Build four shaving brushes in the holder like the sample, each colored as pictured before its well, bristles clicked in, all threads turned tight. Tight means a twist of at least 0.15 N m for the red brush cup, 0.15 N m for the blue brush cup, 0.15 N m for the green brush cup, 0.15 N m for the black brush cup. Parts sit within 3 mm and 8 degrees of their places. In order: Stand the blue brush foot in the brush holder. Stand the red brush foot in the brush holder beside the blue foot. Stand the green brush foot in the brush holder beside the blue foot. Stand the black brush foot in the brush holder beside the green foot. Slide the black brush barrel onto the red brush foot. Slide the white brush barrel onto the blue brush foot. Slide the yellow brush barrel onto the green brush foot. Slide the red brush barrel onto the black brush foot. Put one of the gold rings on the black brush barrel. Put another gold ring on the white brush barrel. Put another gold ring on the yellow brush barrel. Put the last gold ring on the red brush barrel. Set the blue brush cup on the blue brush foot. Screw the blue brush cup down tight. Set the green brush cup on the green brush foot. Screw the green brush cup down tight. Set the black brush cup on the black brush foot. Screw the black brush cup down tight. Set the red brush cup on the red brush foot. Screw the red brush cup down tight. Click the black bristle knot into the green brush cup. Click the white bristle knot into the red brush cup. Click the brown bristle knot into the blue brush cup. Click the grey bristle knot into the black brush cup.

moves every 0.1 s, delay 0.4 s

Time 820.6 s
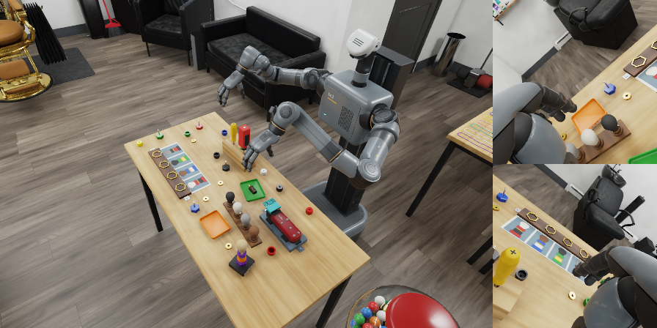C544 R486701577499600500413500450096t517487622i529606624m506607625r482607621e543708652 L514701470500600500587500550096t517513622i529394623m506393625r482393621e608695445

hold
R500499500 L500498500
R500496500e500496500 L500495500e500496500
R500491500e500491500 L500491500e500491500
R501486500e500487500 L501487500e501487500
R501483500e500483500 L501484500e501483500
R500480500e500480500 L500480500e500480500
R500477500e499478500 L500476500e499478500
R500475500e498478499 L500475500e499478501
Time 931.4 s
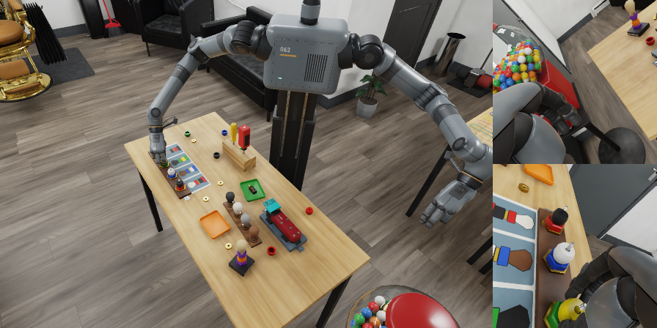C544 R404752521501600499507499400022t517527623i525565624m506567624r486542556e451645585 L650693397500600500577500563058t517490624i527416625m506415625r487460566e671648499

hold
hold
hold
Rt501509498i500496499m500496499
R500500500500500501500t500502500i500499500m500499500
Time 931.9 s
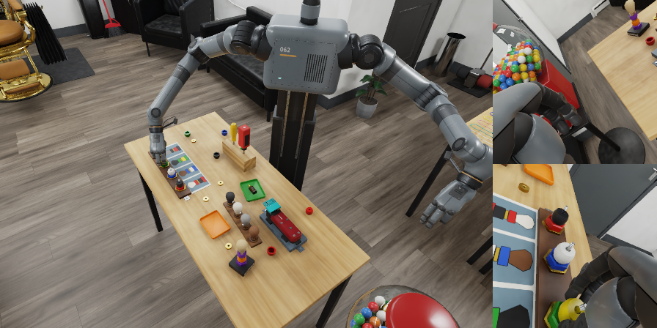C544 R404752521501600500507500400022t517527623i525565624m506567624r486542556e451644586 L649693397500600500577500563058t517490624i527416625m506415625r487460566e671648499

Rt500499500i500501500m500501500
R500498500500499500500t500499500i500502500m500502500
R500486500t500498500i500502500m500502500
R502473499t500498500i500503500m500502500
R518469493500495500500t500493500i501508500m500507500r500499503
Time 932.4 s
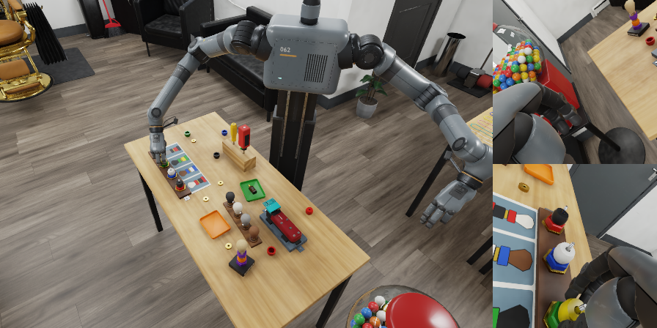C544 R404751521500600500507500400024t517526624i525566624m506567624r486542556e451644586 L650693397500600500577500563058t517490624i527416625m506415625r487460566e672648499

R536473486500488500500t500488500i501512500m500512500r500498506e496471510
R548484481500484500500i501511500m500510500r500498507e495478504
R553494478500483500500r500499506e493485498
R555499476500483499500r500500504e491490493
R555500477500484499500r500500503e489493489
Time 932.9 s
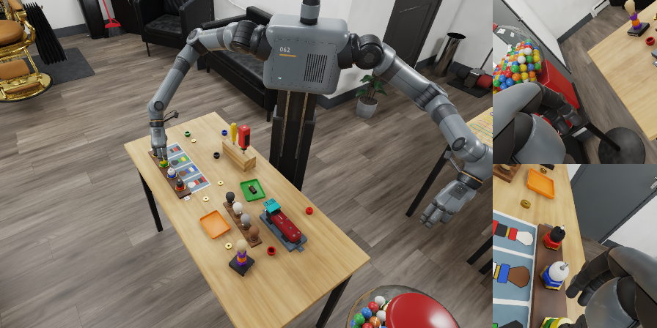C544 R409741519500600500513500401035t517521624i526572625m506573624r487542558e451636590 L649693397500600500577500563058t517490624i527416625m506415625r487460566e671648499

R556500477500484499500e487493486
R556500478500483499500e485496481
R556500477500483500500e486500480
R555500477500483500500e490508482
R555500477500483499500
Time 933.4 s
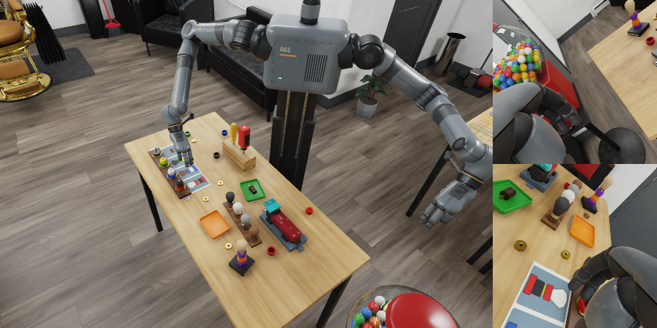C544 R438738507500600500543500410052t517512624i527581624m506581624r487540566e446627588 L650693397500600500577500563058t517490624i527416625m506415625r487460566e672648499

R555500478500484499500
R556500478499484499500
R555499478499483500500
R556499477500483500500
R556500476500483499500
